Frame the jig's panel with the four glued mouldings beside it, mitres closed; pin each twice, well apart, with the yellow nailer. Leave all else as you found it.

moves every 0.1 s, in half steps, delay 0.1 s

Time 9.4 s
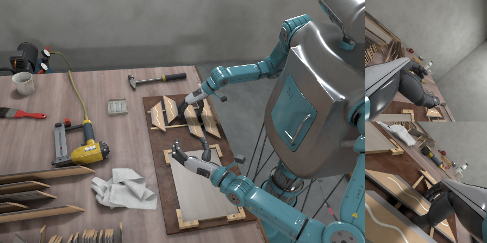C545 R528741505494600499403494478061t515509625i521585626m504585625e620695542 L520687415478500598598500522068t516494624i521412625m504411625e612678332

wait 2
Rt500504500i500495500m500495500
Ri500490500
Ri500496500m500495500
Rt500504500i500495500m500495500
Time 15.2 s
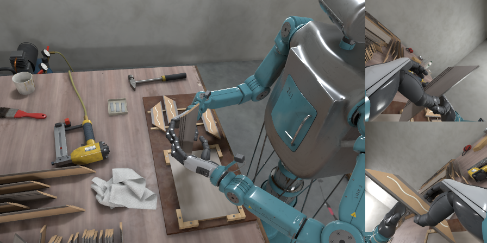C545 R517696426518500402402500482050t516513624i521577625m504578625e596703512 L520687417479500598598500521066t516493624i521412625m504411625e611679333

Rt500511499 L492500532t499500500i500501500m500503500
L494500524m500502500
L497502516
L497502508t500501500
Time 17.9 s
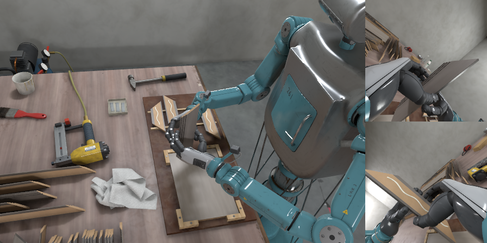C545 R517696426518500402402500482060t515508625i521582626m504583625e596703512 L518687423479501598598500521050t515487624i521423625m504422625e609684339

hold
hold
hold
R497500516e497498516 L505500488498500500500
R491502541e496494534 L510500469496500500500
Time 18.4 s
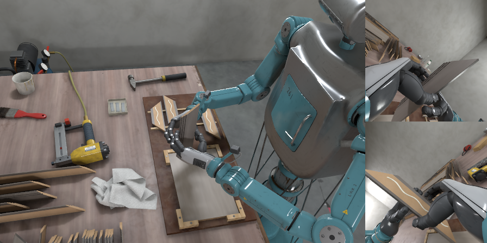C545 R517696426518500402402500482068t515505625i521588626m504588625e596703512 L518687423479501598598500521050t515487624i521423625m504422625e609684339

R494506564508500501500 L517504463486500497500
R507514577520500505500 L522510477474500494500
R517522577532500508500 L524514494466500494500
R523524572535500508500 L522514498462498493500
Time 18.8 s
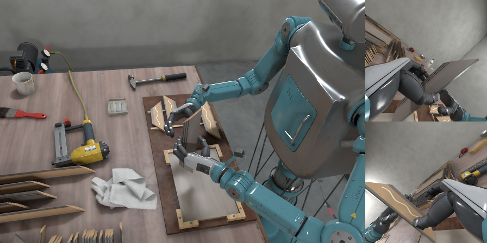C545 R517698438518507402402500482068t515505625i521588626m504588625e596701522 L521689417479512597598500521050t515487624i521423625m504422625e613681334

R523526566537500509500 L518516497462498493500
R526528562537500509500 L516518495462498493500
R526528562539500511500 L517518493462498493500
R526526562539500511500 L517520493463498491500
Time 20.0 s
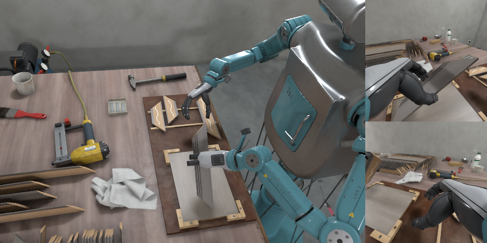C545 R533718480508580440402497482068t515505625i521588626m504588625e611683557 L533708414483581556597505522049t515487624i521423625m504422625e612684338

R526530558539502511500 L533546520462498493500
R526532558537500511500 L538550527463498491500
R526532558537500509500 L542554533463498491500
R526532560539500509500 L546558537462498493500e482528559
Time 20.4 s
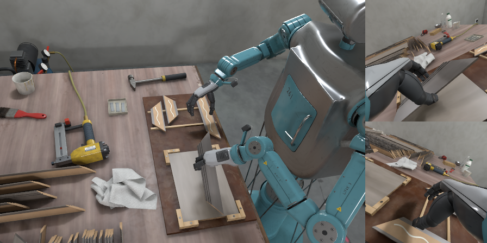C545 R539725493502594465402495481068t515505625i521588626m504588625e619680560 L540718417487594531597506522049t515487624i521423625m504422625e609689346

R524528554537500509500 L543558539464500494500e486524559
R521524546532500506500 L540552537470500494500e492522558
R516520535524502504500 L532544530476500494500e497518550
R512516525516502503500 L525532522482498497500e497514536
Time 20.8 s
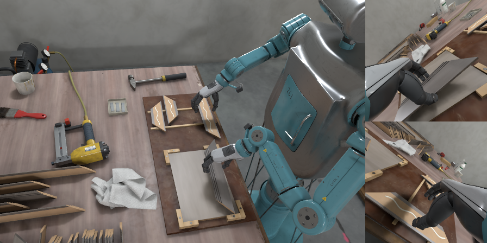C545 R544731505496599490402494480068t515505625i521588626m504588625e626678560 L549730423491599507597508521049t515487624i521423625m504422625e607694358

R507510515510500503500 L515520513490500497500
R504504506
R502500500502500500500
R500500500 L500500500500500500500
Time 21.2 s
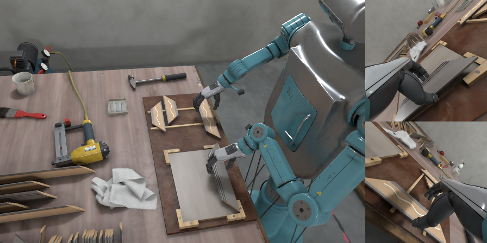C545 R545734509495600498402494480068t515505625i521588626m504588625e628678560 L553735426492600498598508521049t515487624i521423625m504422625e607696363

hold
hold
hold
R502510498500502500500t500502500m500499500 L496508500490498499500
R504522498t500506500i500497500m500498500 L496516498482496497500
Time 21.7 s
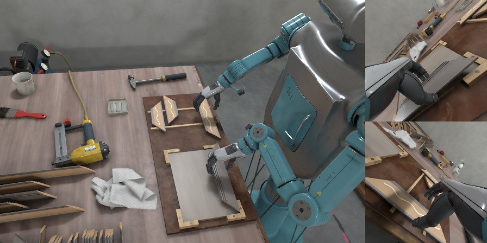C545 R545734509495600499402495480068t515505625i521588626m504588625e628678560 L553735426492600498598508521049t515487624i521423625m504422625e607696363

R502528498t500502500i501500500m500499500 L496518500484498497500
R502526498t500499500i500499500 L500516502
R502522500m500501500 L500512504
R500516500t500498500 L500506504
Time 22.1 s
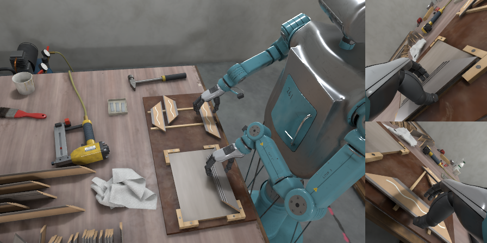C545 R546739508495600499402495481064t515508625i521587626m504587625e630680557 L552738426494599489597509521049t515487624i521423625m504422625e605697367

R500510500 L500504504502500500500
R500504500 L502504500504500500500
L502504498
L504502498502500502500
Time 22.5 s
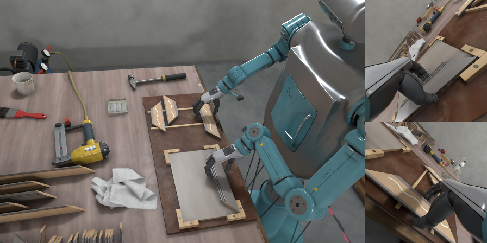C545 R546741508495600499402494481066t515506625i521587626m504587625e630681557 L552740426494599490597508521049t515487624i521423625m504422625e606697367

hold
L502500500
L502500500
hold
hold
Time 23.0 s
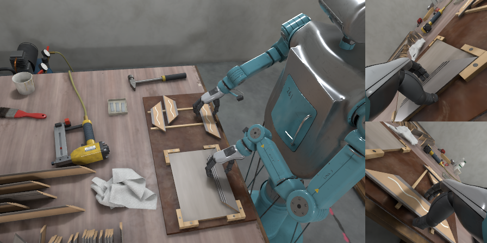C545 R546741509495600499402495481066t515506625i521587626m504587625e630681557 L553740426493599491597509521049t515487624i521423625m504422625e607697367

hold
hold
L502500500
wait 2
Rt500505500i500495500m500494500 Lt500493500i499504500m500503500
Rt500511500i500490500m500489500 Lt500501500i500501500m500501500
Rt500501500i500498500m500496500 Li500499500m500499500
Rt500504500i500498500m500499500 Lt500502500i500499500m500498500
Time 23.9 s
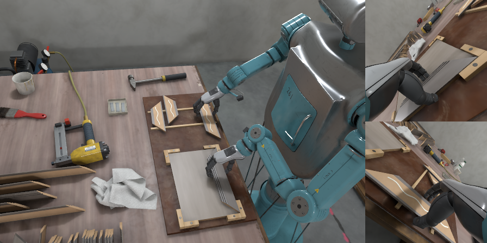C545 R546741509495600499402495481058t515510625i521583626m504583625e630681557 L553740426493599491597509521051t515487624i521422626m504421626e607697367

Rt500506499i500498499m500500499 Lt500502500i500498500m500498500
Rt501512499i500493499m500496499 Lt500503500i500497500m500497500
Lt500507500i500491500m500492500
Rt501510499i500493500m500495500 Lt500506500
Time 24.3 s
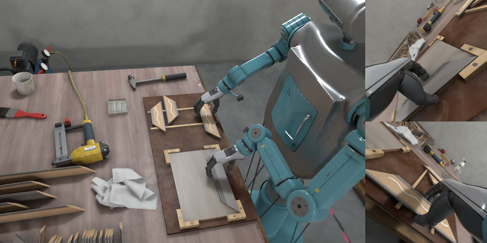C545 R546741509495600499402495481051t515515624i521580625m504581625e630681557 L553740426493599491597509522055t515490624i521420626m504419626e607697367

R500500500t500510499 Lt500504500
Ri500493500
hold
hold
R500498500 L500496500
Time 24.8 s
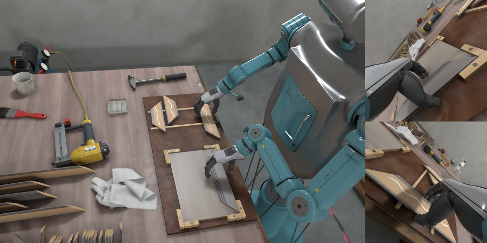C545 R546741509495600499402494481050t515515624i521579626m504580625e630681557 L553740426493599491597509522068t515495624i521412626m504412626e607697367

R500494500 L500490500
R500488500 L500480500
R500478500 L498474500500500498500
R498460496500500502500 L484466497504500496500
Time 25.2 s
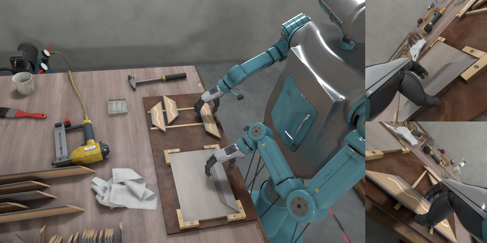C545 R546739508495600499402494481050t515515624i521579626m504580625e630680557 L553737426493599491597509522068t515495624i521412626m504412626e607697367

R497444490498496506500 L470464492509496493500
R492444471491490515500 L467464488517492487500e477486490
R487454455484482523500 L469466488523490482500
R486464445482478527500 L473468486527488480500
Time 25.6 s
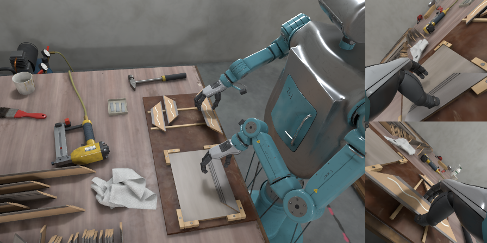C545 R544729504487599494404486477050t515515624i521579626m504580625e630678559 L548730425501600500597500526068t515495624i521412626m504412626e603695366

R484468443480478527500 L475470486528486478500
R484470443480478527500 L477470486528488478500
R484472445480478529500 L475470488528488478500
R484472445480478529500 L475472488527486480500
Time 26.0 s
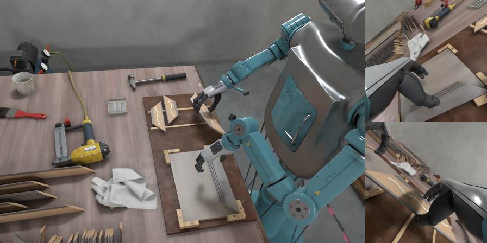C545 R540722492470593478414464465050t515515624i521579626m504580625e630679558 L543723423516597520592478532068t515495624i521412626m504412626e600693364

R484472445480480529500 L477472488527486480500
R484472445480480527500 L477472486528488478500
R482472445480478527500 L475472486528488478500
R482472445482478527500 L475474488528488478500e482488497
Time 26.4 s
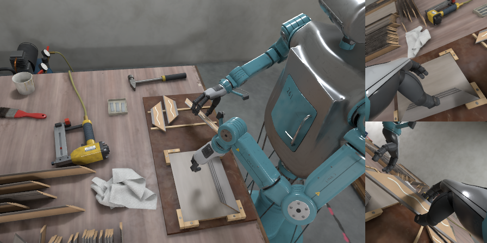C545 R536716479457581460429442459050t515515624i521579626m504580625e628682556 L539717421528587541584457534068t515495624i521412626m504412626e598692365

R482472445482478529500 L477474488527488480500e481482489
R482472443480478529500 L479472488527488480500e479480483
R482474443480478527500 L479474487528486478500e481482489
R482474445480478527500 L477474486528486478500e484486497
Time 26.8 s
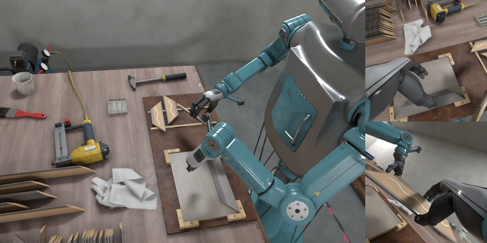C545 R532709467449565443450424458050t515515624i521579626m504580625e620686554 L534711420536572560573438530068t515495624i521412626m504412626e594688363

R482474445480478527500 L477474488529488480500e484484495
R482474445480478527500 L479474490527488480500e483480489
R480472442482478527500 L477476488528486478500e482482493
R480472442482478527500 L477476488528486478500e484486499
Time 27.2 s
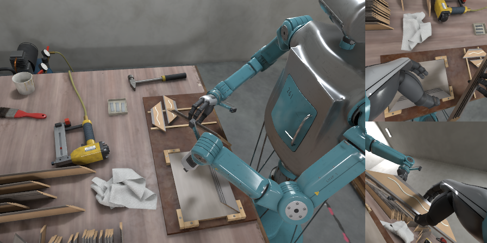C545 R527703454449545427473411464050t515515624i521579626m504580625e608690549 L529704418540551576559422522068t515495624i521412626m504412626e590685362

R480474442482478527500 L479476488528488478500e484486495
R480474444480478527500 L481474489528488478500e485482491
R478474442480478527500 L481474489527488480500e486484495
R478474442482478527500 L481476491527488480500e488488501
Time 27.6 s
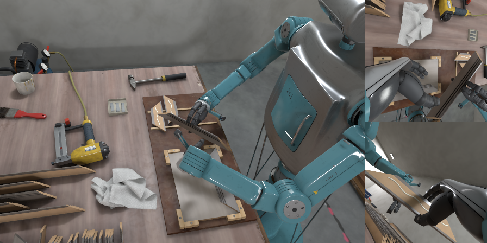C545 R523697442454524414497403474050t515515624i521579626m504580625e594693540 L525698416539528588543410509068t515495624i521412626m504412626e586681361

R480474442482480527500 L480476493527488480500e488488499
R481476451484482523500 L482480493523488482500e488486493
R485480459487484519500 L484484493519490485500e492488493
R488486469491488513500 L490488493515492489500
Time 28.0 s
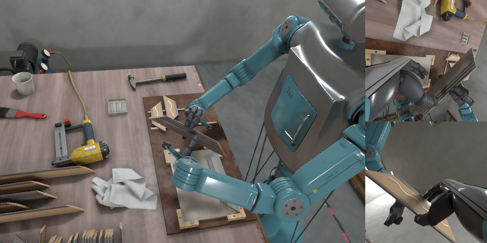C545 R519691431464506407518403487050t515515624i521579626m504580625e581694525 L521693415534506594529404496068t515495624i521412626m504412626e584679360

R493490479495492510500 L494492498511496491500
R497496490 L498496500
hold
R500500500
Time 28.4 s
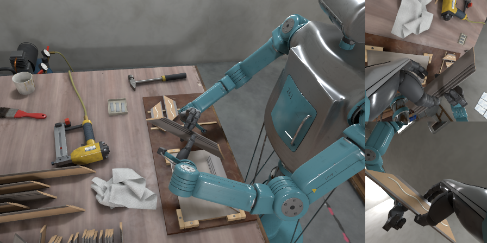C545 R518689427469501405525403491050t515515624i521579626m504580625e575693519 L519691414532498595524403490068t515495624i521412626m504412626e583677360

L500500500
R500500500498500500500
hold
hold
hold
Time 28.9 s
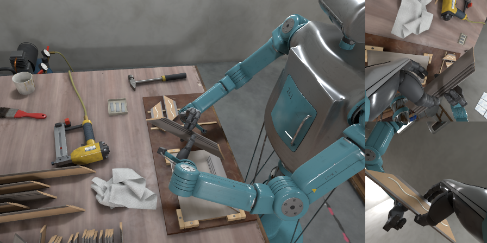C545 R518689427469500405525403492050t515515624i521579626m504580625e575693518 L519691414532499595524403490068t515495624i521412626m504412626e583677360

L505498510500500502500t500498500m500501499
L509496521t500493500i500503500m500502499
L510498529500498502500t500497500i500501500
Rt502511499 L510498531t500497500i500501500m500501500e508508503
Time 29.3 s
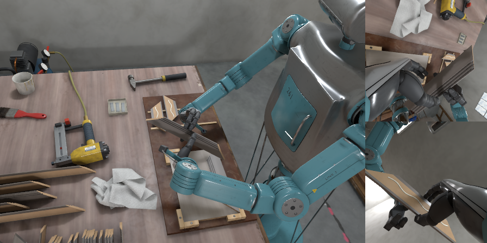C545 R518689427469500405525403492050t515515624i521579626m504580625e575693518 L520691416532499595525404491066t515493624i521412626m504413625e584679361

L508500525500500500500t500502500i500501500e504502496
L505500514e500498494
L502500506
hold
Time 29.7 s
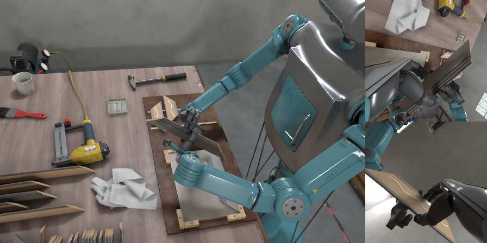C545 R518689427469500405525403492050t516514625i521579626m504580625e575693518 L522691421531499595526404491063t515492624i521414626m504414625e585680361

hold
Lt500497500i500502500m500503500
Rt499511499 Lt500491500i500508500m500508500
Lt500499500i500501500m500501500
Lt500495500i500503500m500501500
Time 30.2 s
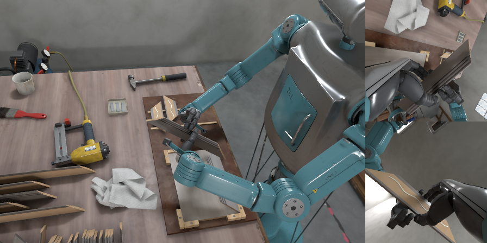C545 R518689427469500405525403492050t516514625i521579626m504580625e575693518 L522690422531499595526404491058t515490624i521417626m504417625e585680360

Lt501491499i500504499m500501499
Lt501485498i500509499m500505499
hold
Lt501487498i499509499m500505500
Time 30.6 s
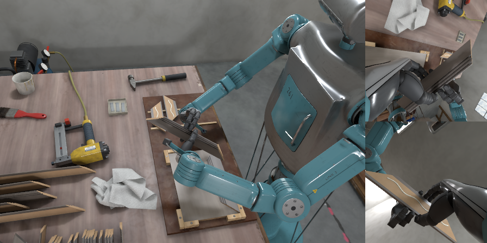C545 R518689427469500405525403492050t515514625i521579626m504580625e575693518 L522690422531499595526404491051t515485624i521420625m504419624e585680360

Lm500505500
hold
Li500509499
Rt502511499
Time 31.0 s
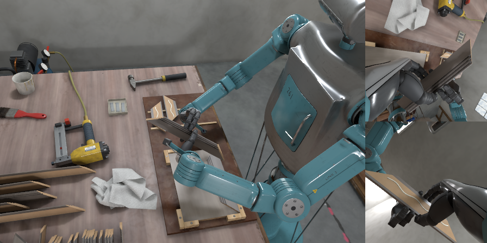C545 R518689427469500405525403492050t515514625i521579626m504579625e575693518 L522690422531499595526404491050t515485624i521421625m504420625e585680360

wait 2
Rt501506500i500497500m500498500
Rt499500500i500500501m500501500
Rt500499500i500501500
Rt500499500i500502500m500502500
Rt500498500i500503499m500503500
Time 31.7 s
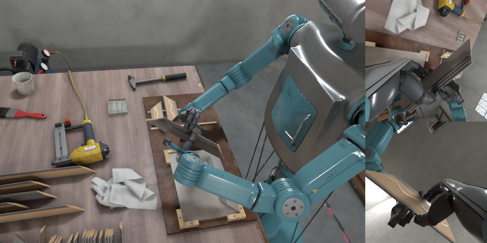C545 R518689427469500405525403492053t515512625i521580626m504580625e575693518 L522690422531499595526404491050t515485624i521421625m504420625e585680360

Rt500498500i500503500m500503500
Rt500492500i500508500m500508500
Rt500494500m500506500
hold
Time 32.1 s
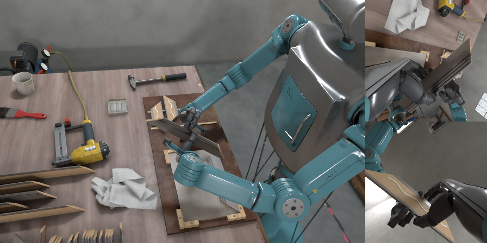C545 R518689427469500405525403492063t515507625i521585626m504586626e575693518 L522691422531499595526404491050t515485624i521421625m504420625e585680360

hold
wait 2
R503500514 L497502490
R511500539 L490502469498502502500
R510506559504506494500 L489508463492504505500
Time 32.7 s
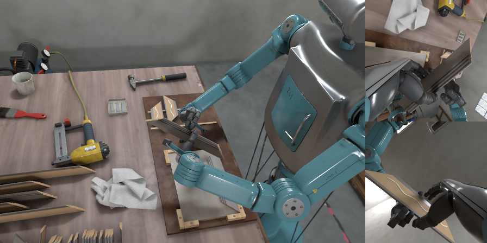C545 R518689428469500405524403492069t515505625i521588626m504588625e576693519 L522691421531499595526404491050t515485624i521421625m504420625e585679360

R501516566509512487500 L492514475483508513500
R492522564513516479500 L497522488479510519500
R484524555516520475500 L496524494477512520500
R479526547518522473500 L498526496477512518500
